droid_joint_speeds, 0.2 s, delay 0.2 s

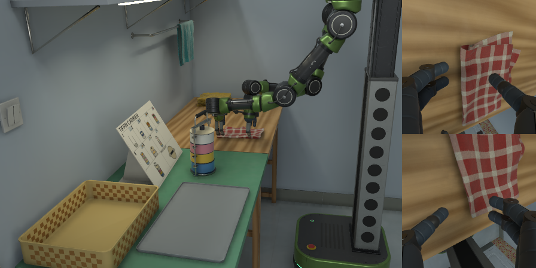R joints -38 19 83 8 -91 132, 485 50 66, 1 -46 -89, -7 -89 46, 58, tips 0 -39 146, 12 37 147, -12 35 146. L joints -1 30 55 67 -88 86, 637 49 66, -2 -46 -89, 0 -89 46, 57, tips 0 37 146, 12 -37 147, -12 -37 147. Torso joints 666. Base. Camera 176 2124 787, 25 -91 -33, -97 -26 -4

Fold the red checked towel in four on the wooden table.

[0.34, -0.28, 0.35, 0.65, 0.21, -0.32, 0.55, 0.000, 0.000, 0.000, 0.000, 0.000, 0.000, 0.000, 0.000, 0.000, -0.28, 0.17, -0.03, -0.65, -0.09, 0.38, 0.55, 0.000, 0.000, 0.000, 0.000, 0.000, 0.000, 0.000, 0.000, 0.000, 0.000, 0.000, 0.000, 0.00]
